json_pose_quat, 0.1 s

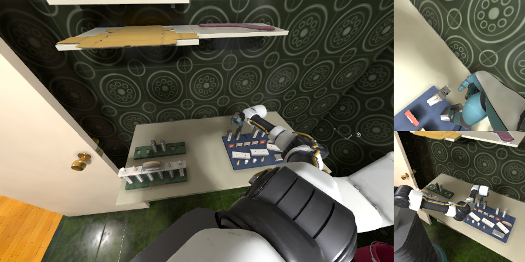R 397 -659 136, -1 -1 -100, 98 -22 0, 31, tips 15 15 124, 15 79 125, 6 44 74, -10 41 66, -21 39 60. Base. Head -38 46. Camera 53 -57 764, 55 -43 -72, -62 -79 0
{"arm": {"position": [0.397, -0.659, 0.136], "rotation": [0.004, 0.780, 0.626, -0.007], "gripper": 0.031, "thumb": [0.015, 0.015, 0.124], "index": [0.015, 0.079, 0.125], "middle": [0.006, 0.044, 0.074], "ring": [-0.010, 0.041, 0.066], "little": [-0.021, 0.039, 0.060]}, "base": [0.000, 0.000, 0.000], "head": [-0.664, 0.800]}

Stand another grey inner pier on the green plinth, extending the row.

{"arm": {"position": [0.383, -0.687, 0.122], "rotation": [0.001, 0.769, 0.639, 0.002], "gripper": 0.032, "thumb": [0.016, 0.015, 0.124], "middle": [0.006, 0.043, 0.074], "little": [-0.021, 0.039, 0.059]}}
